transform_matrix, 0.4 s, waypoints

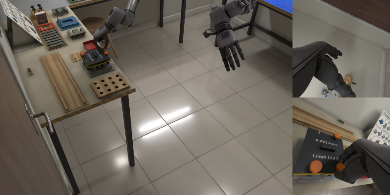R 217 -412 899, 0 1 -100, 34 -94 0, 19, tips 15 31 124, 22 64 126, 5 65 125, -12 43 56, -28 40 51. L 481 333 1120, 34 53 -78, -92 2 -39, 96, tips 15 12 123, 26 -105 124, 5 -106 125, -16 -106 122, -40 -102 103. Base. Camera 1427 305 1778, -68 -25 -69, -32 95 -2
right matrix: 0.939 0.343 0.005 0.217 0.343 -0.939 0.006 -0.412 0.006 -0.004 -1.000 0.899; gripper: 0.019; thumb: 0.015 0.031 0.124; index: 0.022 0.064 0.126; middle: 0.005 0.065 0.125; ring: -0.012 0.043 0.056; little: -0.028 0.040 0.051
left matrix: 0.188 -0.922 0.339 0.481 -0.848 0.022 0.529 0.333 -0.495 -0.387 -0.778 1.120; gripper: 0.096; thumb: 0.015 0.012 0.123; index: 0.026 -0.105 0.124; middle: 0.005 -0.106 0.125; ring: -0.016 -0.106 0.122; little: -0.040 -0.102 0.103
base: 0.000 0.000 0.000

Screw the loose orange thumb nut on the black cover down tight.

right matrix: 0.844 -0.536 0.004 0.216 -0.536 -0.844 0.002 -0.414 0.002 -0.004 -1.000 0.899; gripper: 0.004; thumb: 0.015 0.038 0.122; index: 0.022 0.059 0.125; middle: 0.005 0.060 0.123; ring: -0.012 0.043 0.057; little: -0.028 0.040 0.052
left matrix: 0.188 -0.922 0.338 0.480 -0.849 0.021 0.528 0.332 -0.494 -0.386 -0.779 1.119
